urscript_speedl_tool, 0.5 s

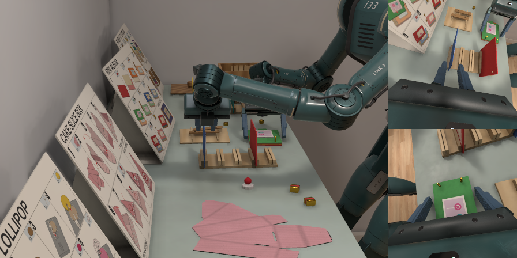R 203 574 1844, -1 76 -65, -100 0 2, 102. L 23 468 1579, -3 72 70, 100 2 2, 26. Base. Camera 597, 0 29 96, 100 2 0

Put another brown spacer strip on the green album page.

speedl(in_tool([0.022, 0.017, -0.043, 0.00, 0.00, 0.00]), a=5) # right
rq_move(0) # right
speedl(in_tool([0.000, 0.000, 0.000, 0.00, 0.00, 0.00]), a=5) # left
rq_move(195) # left
set_base([0.000, 0.000, 0.000])
